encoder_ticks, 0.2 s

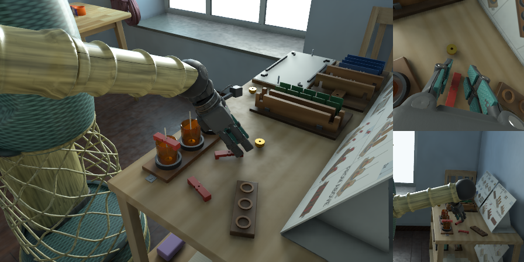R joints 113 22 62 117 69 47 69, 691 125 843, 43 33 -84, 61 -79 0, 36. Torso joints 511. Camera 954 -481 1343, -45 68 -57, 85 53 -4
3339,2295,2752,3376,2827,2579,2829,36,511

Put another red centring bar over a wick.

3334,2292,2750,3372,2819,2577,2833,36,511
